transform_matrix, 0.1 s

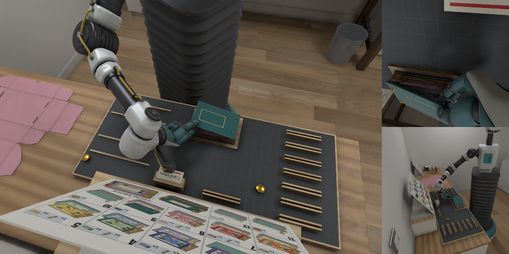R 344 -345 86, 5 100 -3, -13 -3 -99, 0, tips 15 39 125, 23 54 125, 7 53 125, -11 43 56, -22 41 51. Base. Camera 648 -627 725, -40 35 -85, 69 73 -3
matrix: 0.989 -0.135 0.053 0.344 -0.057 -0.026 0.998 -0.345 -0.133 -0.991 -0.033 0.086; gripper: 0.000; thumb: 0.015 0.039 0.125; index: 0.023 0.054 0.125; middle: 0.007 0.053 0.125; ring: -0.011 0.043 0.056; little: -0.022 0.041 0.051
base: 0.000 0.000 0.000

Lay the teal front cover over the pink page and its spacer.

matrix: 0.989 -0.137 0.053 0.344 -0.059 -0.042 0.997 -0.344 -0.134 -0.990 -0.050 0.086; thumb: 0.016 0.047 0.122; index: 0.022 0.049 0.123; middle: 0.006 0.050 0.124; ring: -0.010 0.043 0.056
base: 0.000 0.000 0.001
